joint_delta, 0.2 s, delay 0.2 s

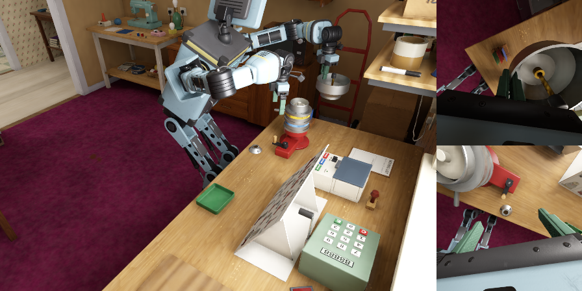R joints 141 41 -97 108 109 -92 36, 466 -177 1026, -1 -1 -100, 51 -86 0, 110. L joints 135 24 -92 71 103 -100 95, 596 157 1052, -1 1 -100, 73 -68 -1, 4. Torso joints 384. Base. Camera 790 -1383 1687, -38 72 -58, 90 44 -3

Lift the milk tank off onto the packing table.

R519335475334537521992500 L427527472475448575438496 B500500500
